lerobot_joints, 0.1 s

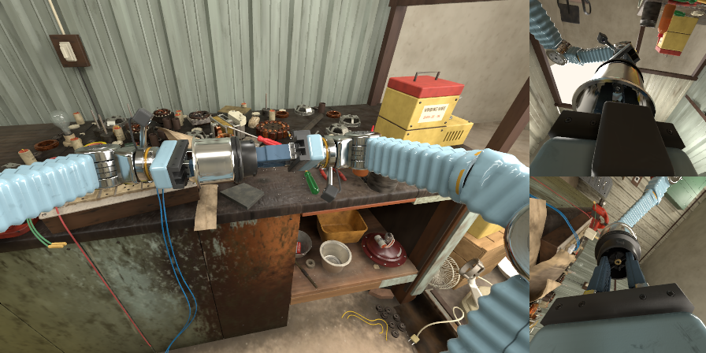R joints 19 6 21 103 70 81 -61, 444 -69 192, 1 100 1, -70 0 72, 29. L joints 4 12 18 100 70 75 71, 444 -11 191, -9 -100 -1, 99 -9 6, 20. Torso joints 255. Camera 59 -16 417, 81 -15 -57, -18 -98 0
{"right_j1.pos": 19.0, "right_j2.pos": 5.6, "right_j3.pos": 21.2, "right_j4.pos": 103.5, "right_j5.pos": 70.3, "right_j6.pos": 80.8, "right_j7.pos": -61.2, "right_grip.pos": 31, "left_j1.pos": 3.8, "left_j2.pos": 11.8, "left_j3.pos": 17.7, "left_j4.pos": 100.2, "left_j5.pos": 69.8, "left_j6.pos": 74.5, "left_j7.pos": 70.7, "left_grip.pos": 21, "t1.pos": 255.1}

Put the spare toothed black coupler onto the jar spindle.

{"right_j1.pos": 17.8, "right_j2.pos": 5.5, "right_j3.pos": 20.6, "right_j4.pos": 103.7, "right_j5.pos": 70.2, "right_j6.pos": 79.9, "right_j7.pos": -32.3, "right_grip.pos": 21, "left_j1.pos": 3.7, "left_j2.pos": 11.3, "left_j3.pos": 19.0, "left_j4.pos": 99.5, "left_j5.pos": 67.7, "left_j6.pos": 72.3, "left_j7.pos": 44.3, "left_grip.pos": 11, "t1.pos": 255.2}
